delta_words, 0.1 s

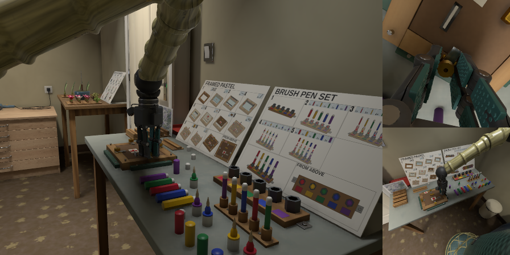R -133 273 918, 0 100 0, 71 0 70, 24. Camera 1124, 0 21 98, 100 -2 0

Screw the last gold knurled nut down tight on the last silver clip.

R left 1 ccw 26
